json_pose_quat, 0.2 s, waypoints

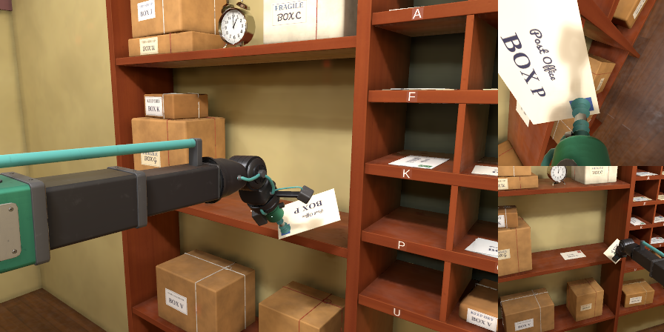R 675 587 1005, 50 40 -77, -10 -86 -51, 0. Camera 512 -252 1314, 9 98 -19, 100 -10 -1
{"arm": {"position": [0.675, 0.587, 1.005], "rotation": [0.242, -0.934, 0.114, -0.237], "gripper": 0.000}}

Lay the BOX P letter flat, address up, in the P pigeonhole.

{"arm": {"position": [0.685, 0.534, 1.006], "rotation": [0.235, -0.931, 0.041, -0.276]}}
